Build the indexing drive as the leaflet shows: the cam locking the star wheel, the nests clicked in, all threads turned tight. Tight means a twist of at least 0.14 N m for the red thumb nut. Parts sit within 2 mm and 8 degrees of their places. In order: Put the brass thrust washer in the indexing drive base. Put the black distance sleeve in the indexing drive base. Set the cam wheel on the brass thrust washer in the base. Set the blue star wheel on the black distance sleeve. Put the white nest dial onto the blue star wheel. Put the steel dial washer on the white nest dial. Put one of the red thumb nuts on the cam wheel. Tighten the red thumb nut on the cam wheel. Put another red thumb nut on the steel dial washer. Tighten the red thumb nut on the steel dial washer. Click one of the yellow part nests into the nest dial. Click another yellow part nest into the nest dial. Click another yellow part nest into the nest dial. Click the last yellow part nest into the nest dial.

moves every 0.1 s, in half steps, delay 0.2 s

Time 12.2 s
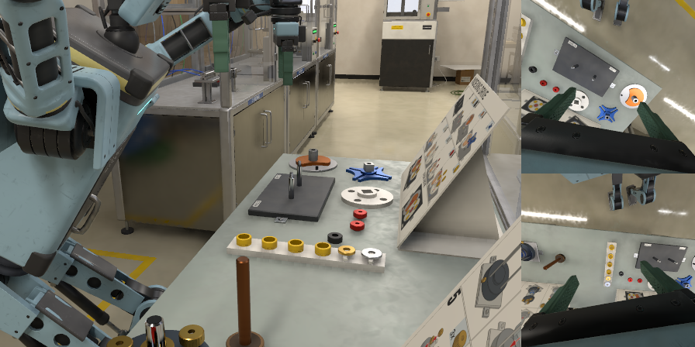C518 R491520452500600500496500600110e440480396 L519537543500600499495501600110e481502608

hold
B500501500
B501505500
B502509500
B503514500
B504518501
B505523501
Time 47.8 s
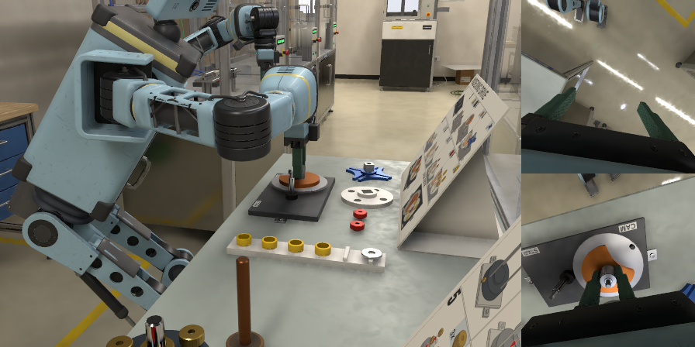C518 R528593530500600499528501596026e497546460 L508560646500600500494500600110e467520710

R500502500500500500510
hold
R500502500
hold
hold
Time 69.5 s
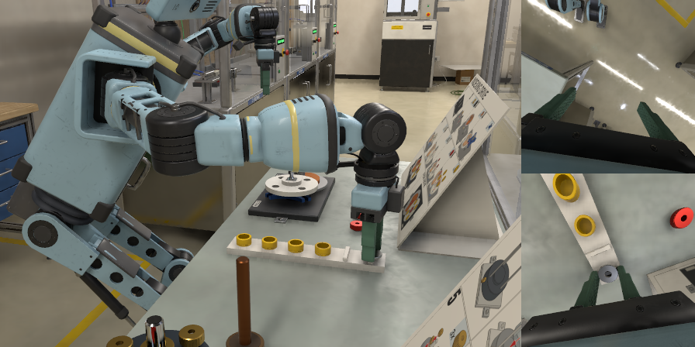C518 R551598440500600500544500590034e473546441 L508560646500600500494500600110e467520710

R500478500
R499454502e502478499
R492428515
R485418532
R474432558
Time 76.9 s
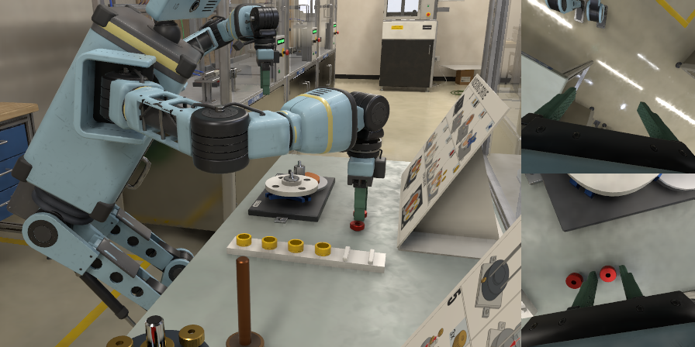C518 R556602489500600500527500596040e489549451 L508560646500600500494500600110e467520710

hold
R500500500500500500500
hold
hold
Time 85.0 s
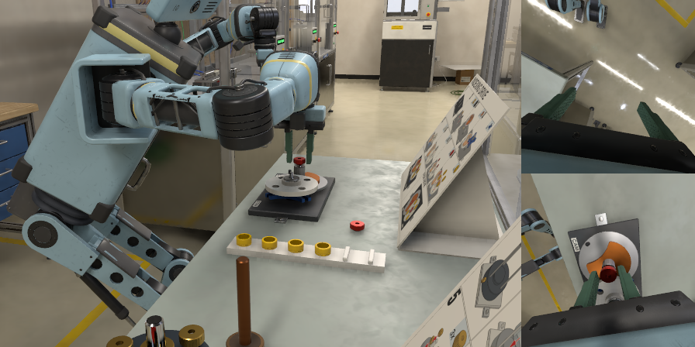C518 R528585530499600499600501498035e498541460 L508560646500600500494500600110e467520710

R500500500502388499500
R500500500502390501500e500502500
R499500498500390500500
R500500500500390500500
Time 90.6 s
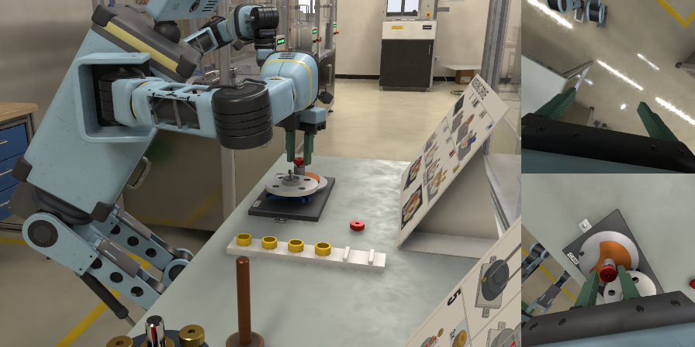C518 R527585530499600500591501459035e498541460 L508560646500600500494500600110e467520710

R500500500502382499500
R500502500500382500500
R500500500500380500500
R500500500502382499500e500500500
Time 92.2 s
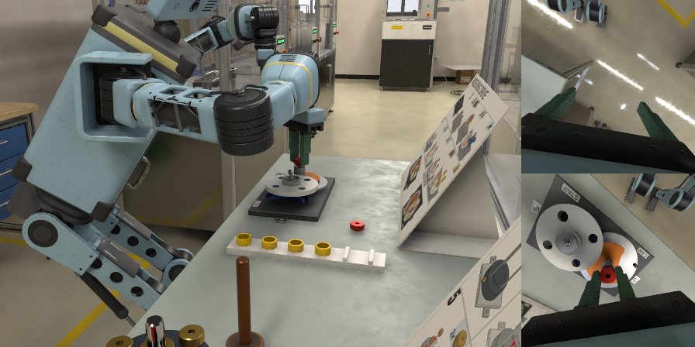C518 R528585530499600500460500592026e498543461 L508560646500600500494500600110e467520710

R500500500498618501500e500492500
R500500500498618501500
R500500500498618501500
R499500498498618501500
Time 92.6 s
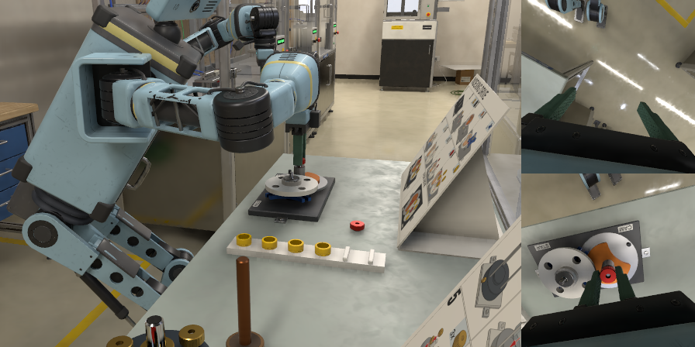C518 R528585531499600500546501589026e498542461 L508560646500600500494500600110e467520710

R499500498498618501500e500496500
R499500498498618501500
R499500498498620501500
R499500498498618501500e501492504
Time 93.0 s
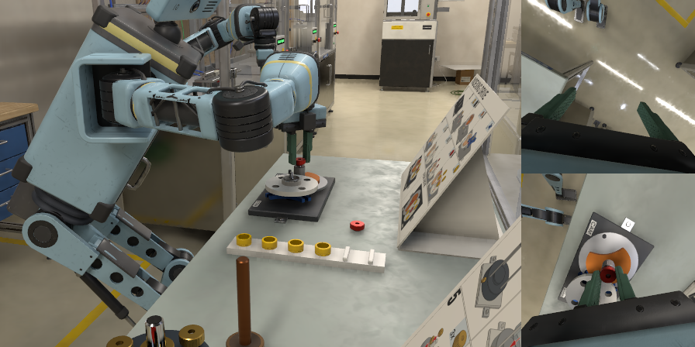C518 R528585531499600500595501531026e498542460 L508560647500600500494500600110e467520710

R499500498496618501500
R499500498499618502500
R499500498499618502500e500494500
R498500499499618502500
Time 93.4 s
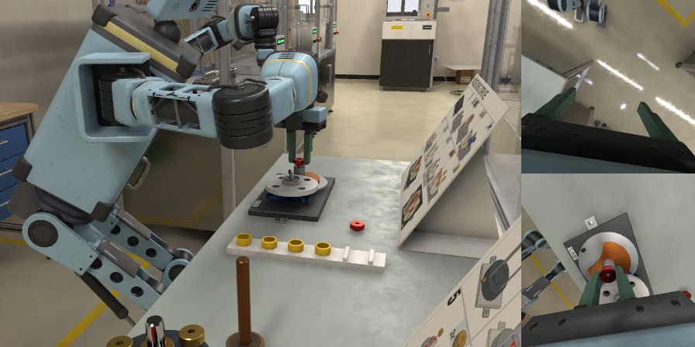C518 R528585531499600500577500436026e498541460 L508560647500600500494500600110e467520710

R498500499498620501500
R498500499498618501500
R498500499498618501500e500494500
R498500499498618501500
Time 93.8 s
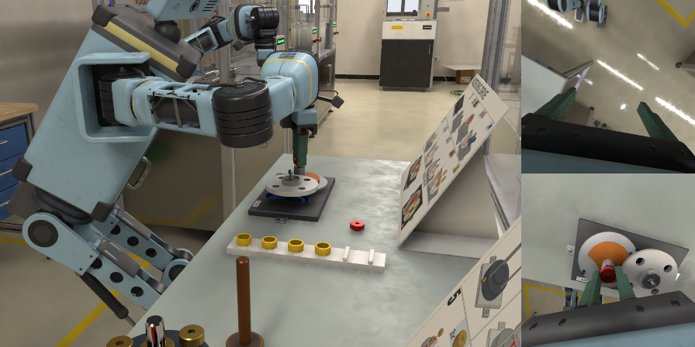C518 R528585530499600500510500400026e498540460 L509560646500600500494500600110e467520710

R498500501499620502500
R498500501499620502500e499494498
R498500501498616501500
R498500501498602501500
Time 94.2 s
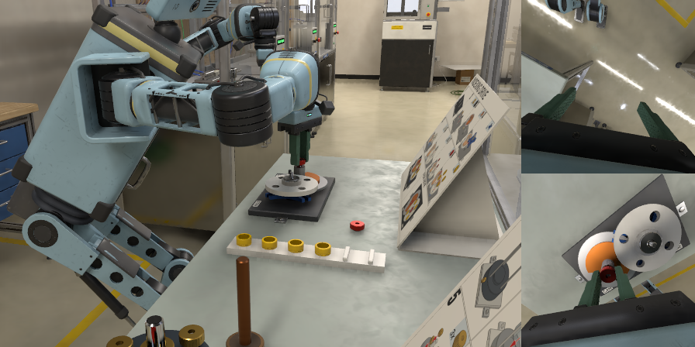C518 R528585530499600500421499439026e497539460 L509560646500600500494500600110e467520710

R498500501499578502510
R498500501501516502509
R500500500500450500500e500496500
R500500500500408500500
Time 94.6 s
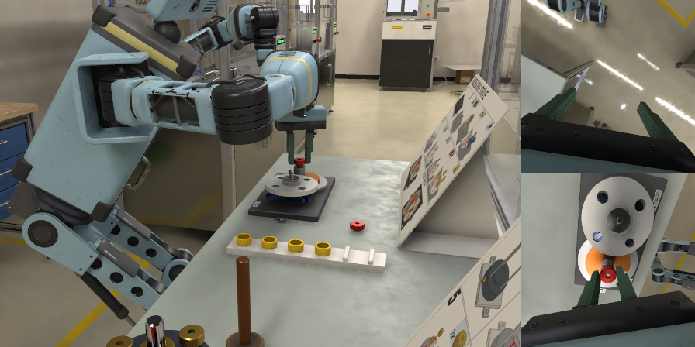C518 R528585530499600500401499484035e497539460 L508560646500600500494500600110e467520710

R500500500500388500500
R500500500500382500500
R500500500500382500500e499500498
R500500500502382499500
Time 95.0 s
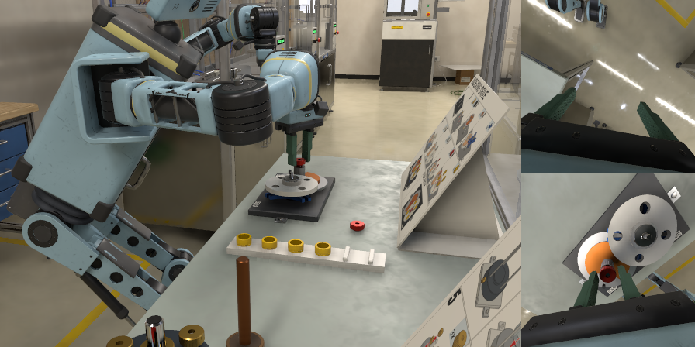C518 R528585530499600499441499419035e498540460 L508560646500600500494500600110e467520710

R500500500502382499500
R500502500500380500500
R502500499500380500500e499498498
R502500499502382499500
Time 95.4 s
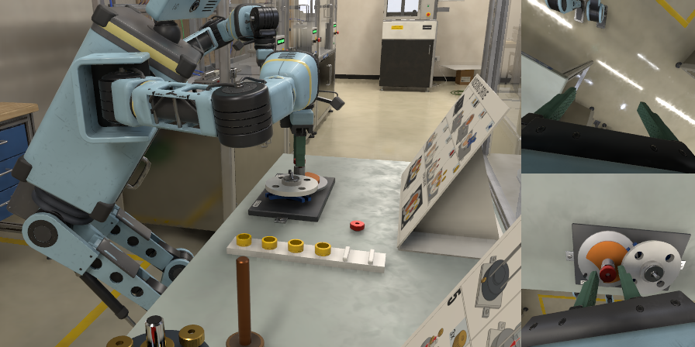C518 R527585530499600499526500403035e498541460 L508560646500600500494500600110e467520710

R500500500502382499500
R498500501500382500500
R500500500500382500500
R500500500502380499500e501502502
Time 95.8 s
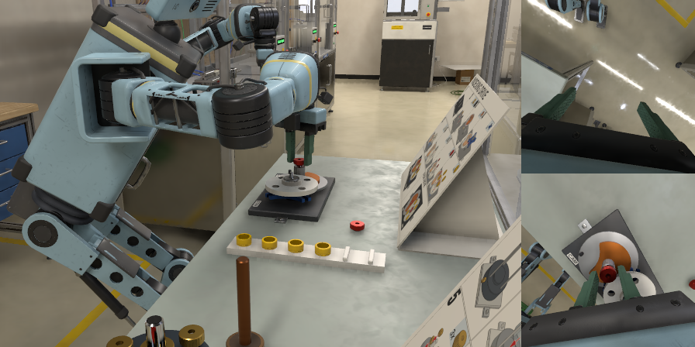C518 R528585530499600499591501459035e498541460 L508560646500600500494500600110e467520710

R500500500502380499500
R499500498500382500500
R500500500500382500500e500498500
R500500500500382500500
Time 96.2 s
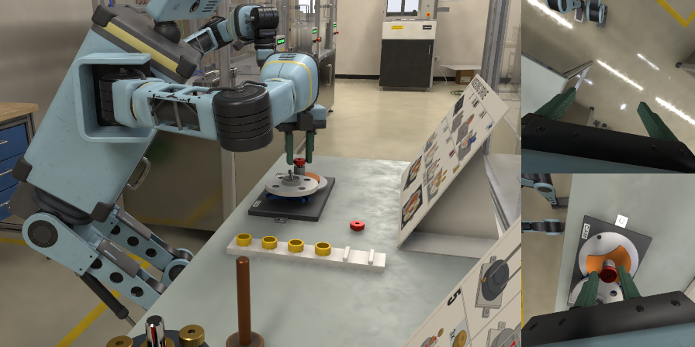C518 R527585530499600499589501546035e498542460 L508560646500600500494500600110e467520710

R500500500500382500500
R500500500501382502500
R500500500502382501500e501498502
R500500500502382499500
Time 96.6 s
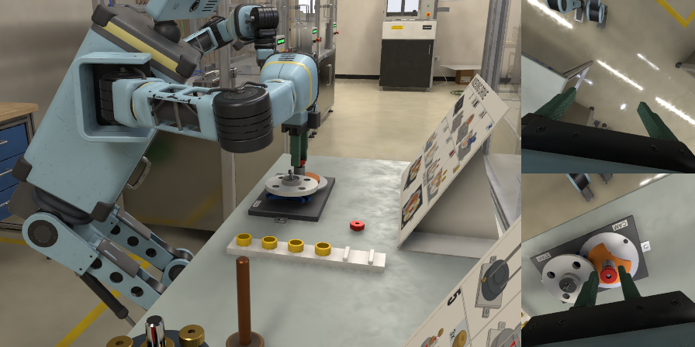C518 R528585530499600499520501598035e498543461 L508560646500600500494500600110e467520710

R500500500502384499500
R500500500500396500500
R500500500500414500500
R500500500500450500500
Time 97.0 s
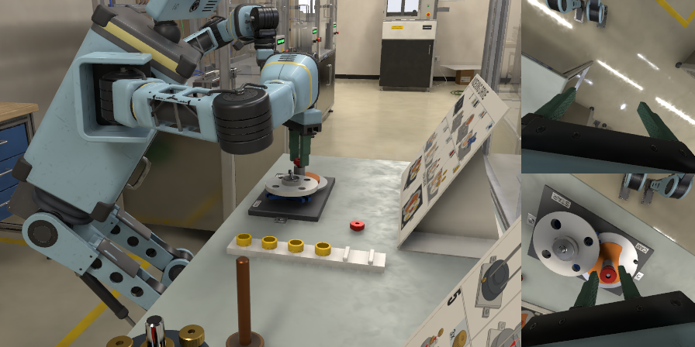C518 R528585530499600500440499580035e498543461 L508560646500600500494500600110e467520710

hold
hold
hold
R500500500500534500481e500492500
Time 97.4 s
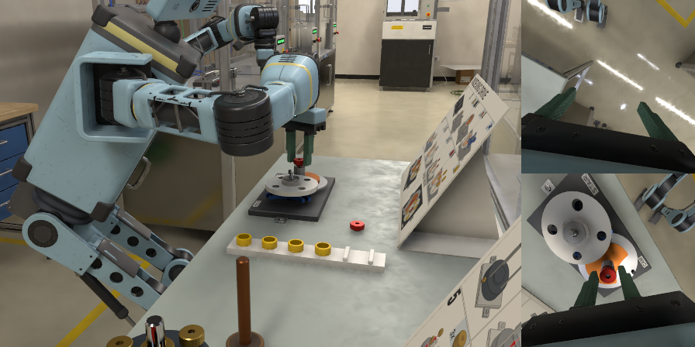C518 R528585530499600500424499565035e498544461 L508560646500600500494500600110e467520710

R500500500500572500500
R500500500500598500500
R500500500498612501500
R500500500498616501500e500494500
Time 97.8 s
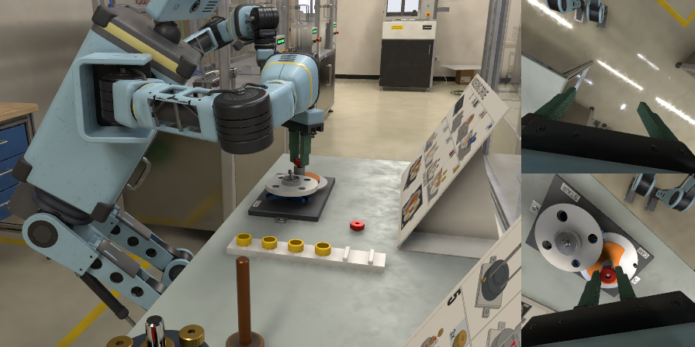C518 R528585530499600500461500592027e498543461 L508560646500600500494500600110e467520710

R500500500498618501500
R500500500498620501500
R499500498498618501500
R499500498498618501500e501494502
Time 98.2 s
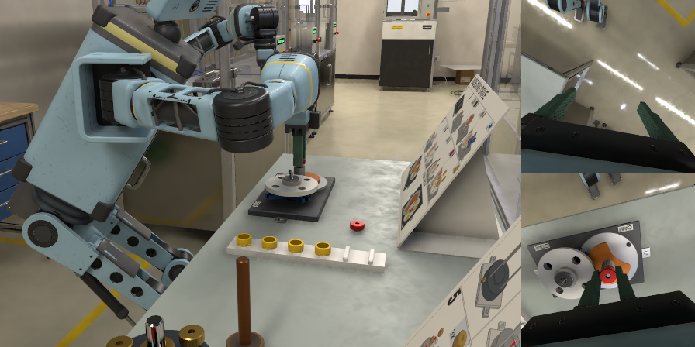C518 R528586531499600500546501589026e498543461 L508560646500600500494500600110e467520710

R499500498498618501500
R499500498498618501500
R499500498496618501500e500490500
R499500498497618503500
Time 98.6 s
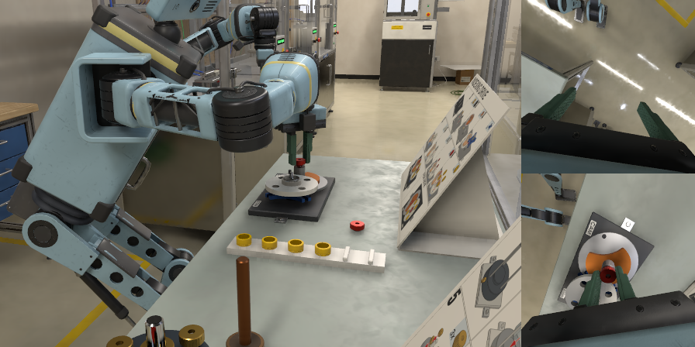C518 R528586531499600501598500520026e498542460 L508560647500600500494500600110e467520710

R499500498499618502500
R499500498499618502500
R499500498499620502500
R498500499499618502500e499492498
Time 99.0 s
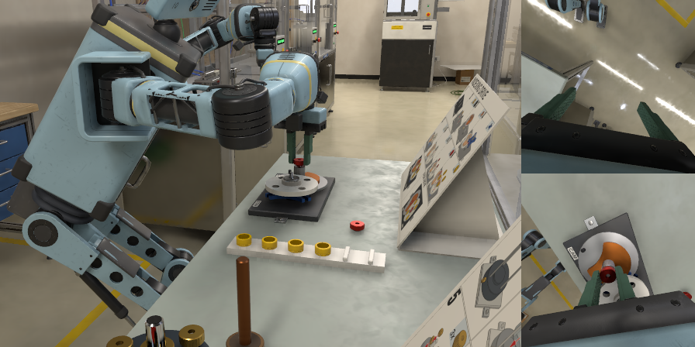C518 R528586531499600500577500436026e498541460 L508560647500600500494500600110e467519710

R498500499498618501500
R498500499499620502500
R498500499499618502500
R498500499498620501500e500492500
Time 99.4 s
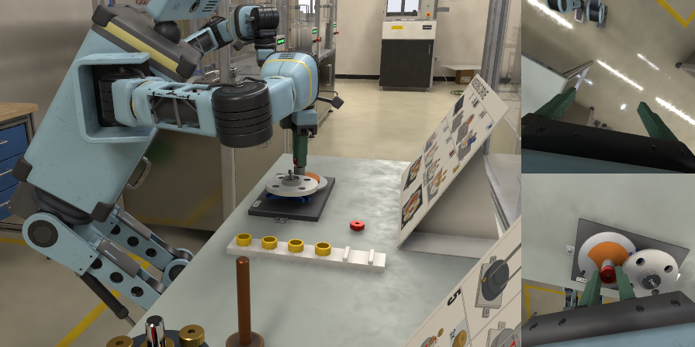C518 R528586530499600500499500400026e498540460 L509560646500600500494500600110e467520710

R498500501498618501500
R498500501499618502500
R498500501499614502500
R498500501499604502500e500492500
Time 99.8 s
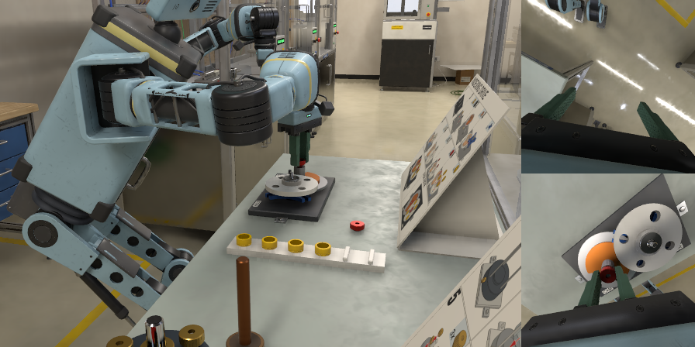C518 R528586530499600500421499438026e497540460 L509560646500600500494500600110e467520710

R498500501498580501510
R498500501498516501509
R500500500501452502500
R502500499501410502500
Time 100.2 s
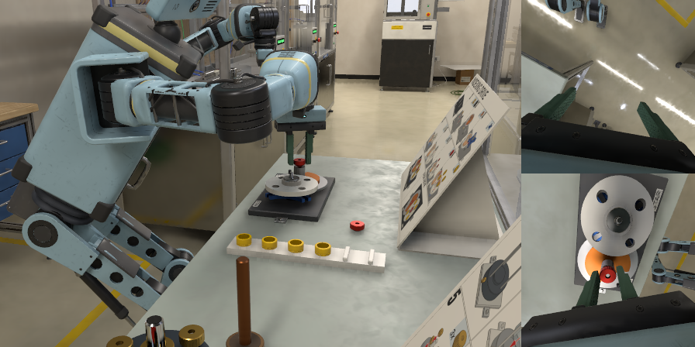C518 R527586530500600499401499484036e497539460 L508560646500600500494500600110e467520710

R500500500500392500500
R500500500500386500500e499500498
R500500500502386499500
R500498500502386499500
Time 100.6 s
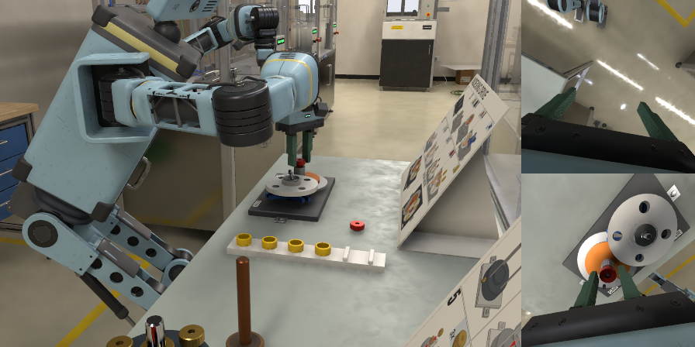C518 R528586530499600499431499428035e498540460 L508560646500600500494500600110e467520710

R499500498500386500500
R500500500500384500500e499498498
R500500500502384499500
R500500500502384499500
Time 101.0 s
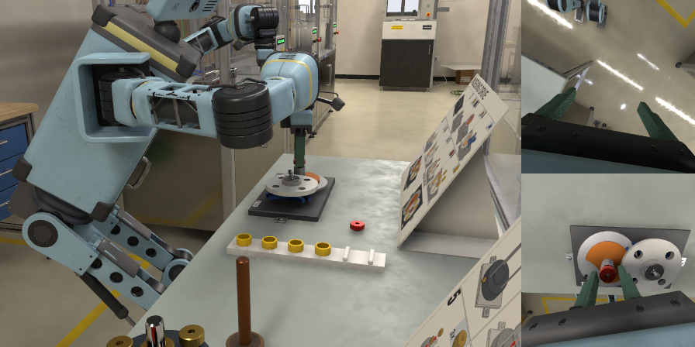C518 R528586530499600499520500402035e498540460 L508560646500600500494500600110e467520710

R500500500502386499500
R500500500500386500500e499498498
R500500500500386500500
R501500502502386499500
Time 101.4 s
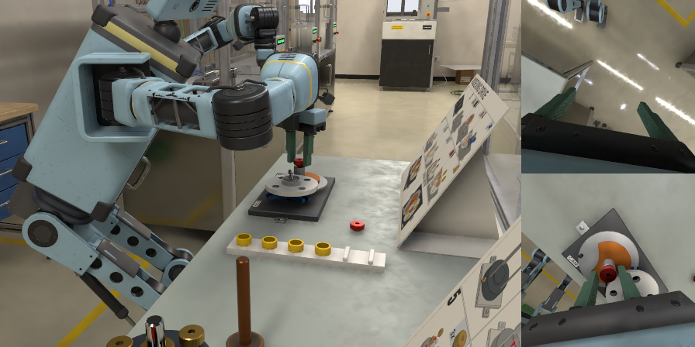C518 R528586530499600499588501452035e498541460 L508560646500600500494500600110e467520710

R500500500502384499500
R499500498500384500500
R500500500500386500500e499498498
R501500502500386500500
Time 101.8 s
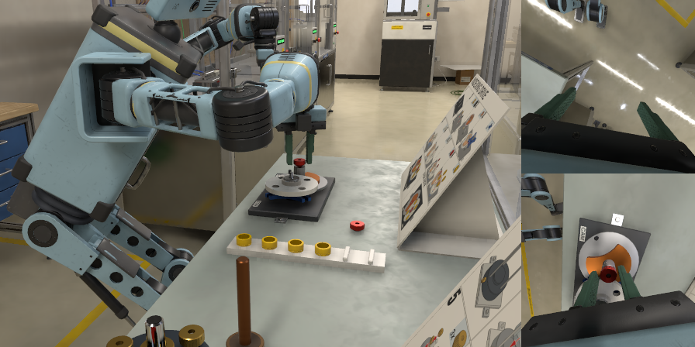C518 R527586530499600499593501536035e498542460 L508560646500600500494500600110e467520710

R500500500500386500500
R500500500501384502500
R500500500502384501500e500502500
R500500500502386499500
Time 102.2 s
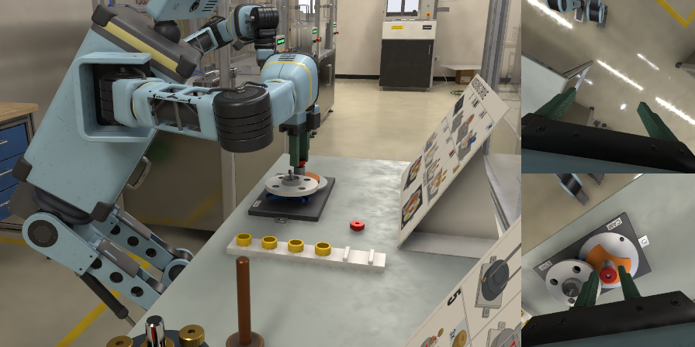C518 R528586530499600499534501594035e498543461 L508560646500600500494500600110e467520710

R499500498502388499500
R500500500500400500500e500500500
R500502500500424500481
R500500500500486500500
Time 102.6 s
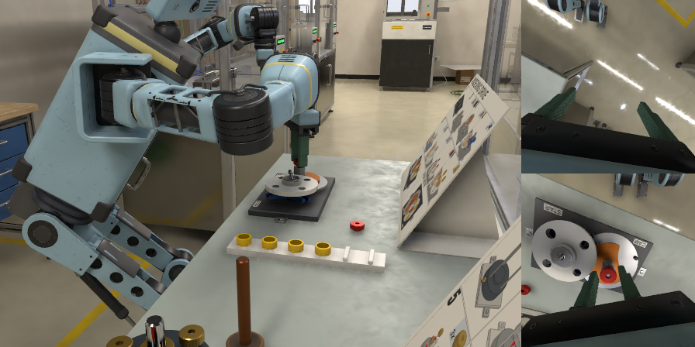C518 R527586530499600500454500589035e498543460 L508560646500600500494500600110e467520710

R500500500500552500500
R500500500498592501500
R500500500498608501500e499492498
R500500500498616501500
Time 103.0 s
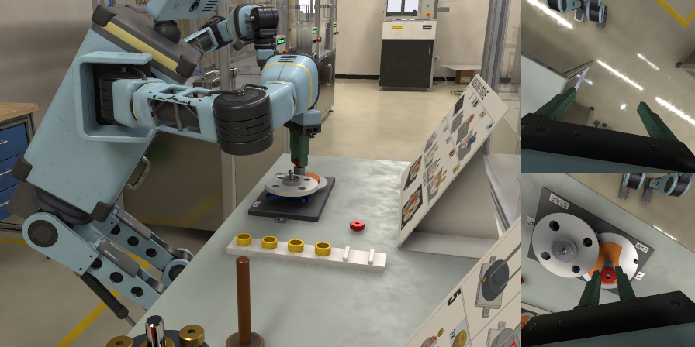C518 R527586530499600500476500597026e498544461 L508560646500600500494500600110e467520710

R500500500498618501500
R500500500498618501500
R499500498498618501500
R499500498498616501500e501492502
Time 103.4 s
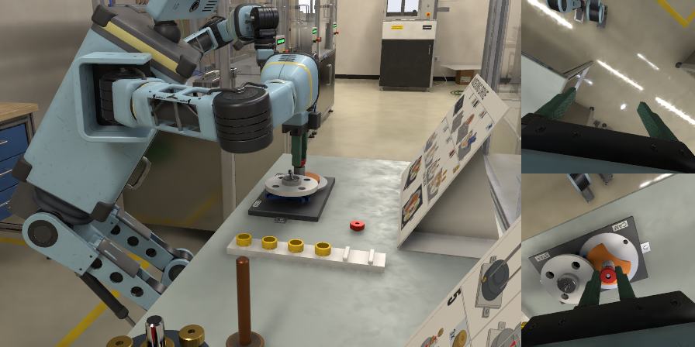C518 R528586531499600500559501581026e498543460 L508560646500600500494500600110e467520710

R499500498498616501500
R499500498496616501500
R499500498497618503500
R499500498499618502500e500492500
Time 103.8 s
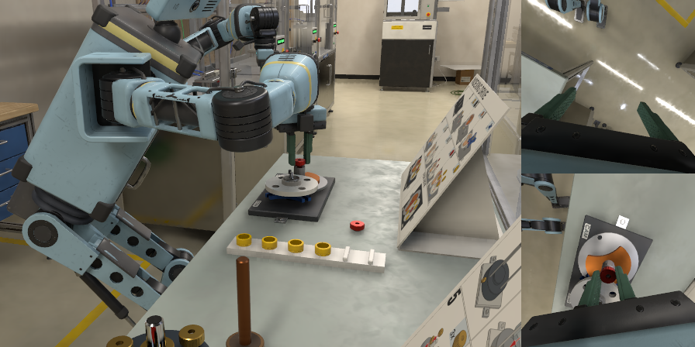C518 R528586531500600500599500517026e498542460 L508560647500600500494500600110e467520710

R499500498498618501500
R499500498499616502500
R498500499499616502500
R498500499499618502500e500492500
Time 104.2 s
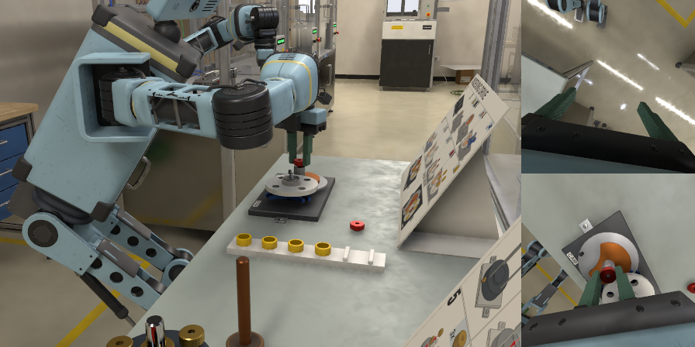C518 R528586531499600500568500427026e498541460 L509560647500600500494500600110e467520710

R498500499499618502500
R498500499498616501500
R498500499498616501500
R498500499498604501500
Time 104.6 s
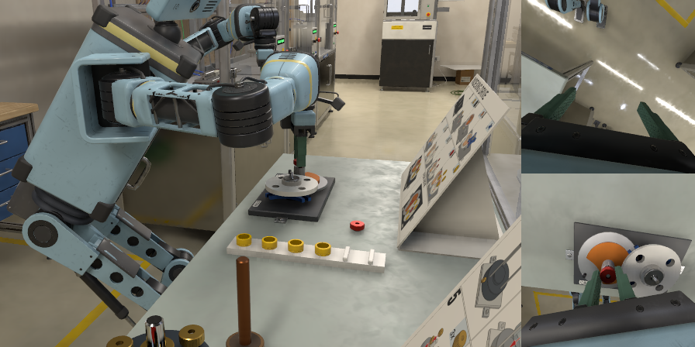C518 R528586530499600500488500401026e498540460 L509560646500600500494500600110e467520710

R500500500500588500500e501494502
R501500498500552500500
hold
R499500498
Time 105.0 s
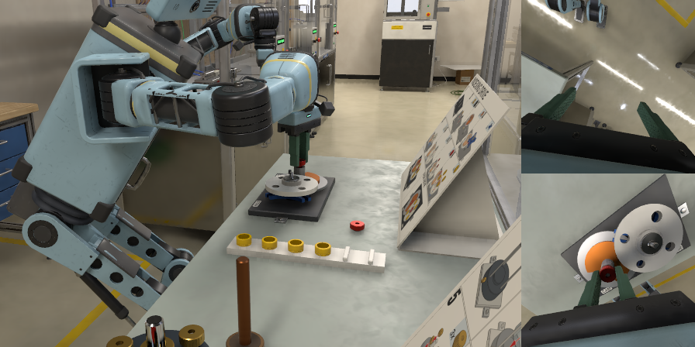C518 R528586531499600500434499425027e498540460 L508560646500600500494500600110e467520710

hold
R499500498498504501512
hold
hold
hold
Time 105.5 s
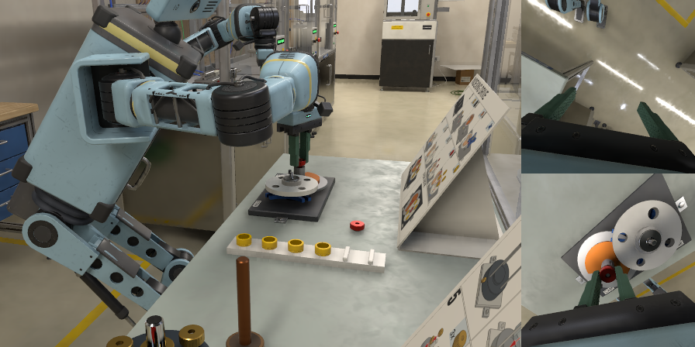C518 R528586530499600499433499426036e498540460 L509560646500600500494500600110e467520710

hold
hold
R500480500500498500500
R503460495500494500500
R511458476502472499500
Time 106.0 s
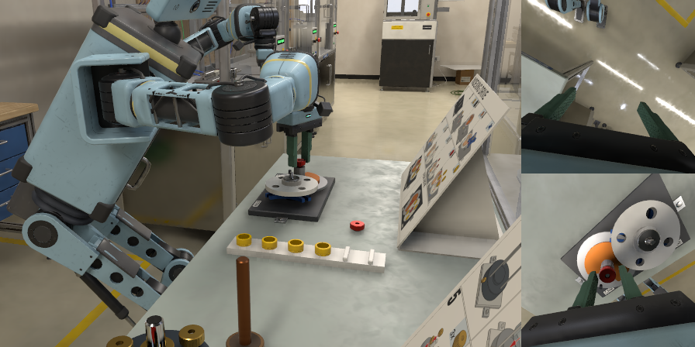C518 R528586530499600499432499426038e498540460 L508560646500600500494500600110e467520710

R522470454502448499500
R530484434500430500500
R534494425500418500500e467498466
R535500423500414500500
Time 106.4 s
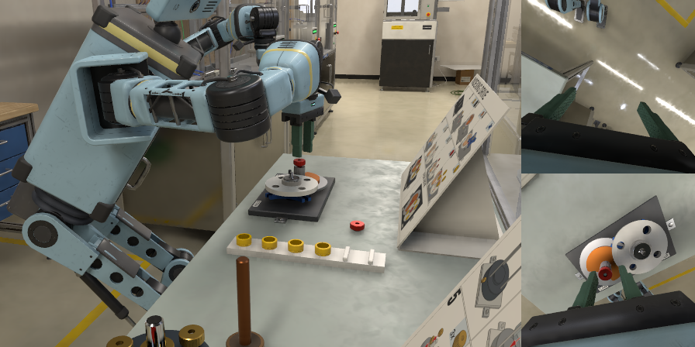C518 R531578523499600500455500411038e494538456 L508560646500600500494500600110e467520710

R536500424499414498500
R536500424499414498500
R536500424499416498500
R534500425500416500500
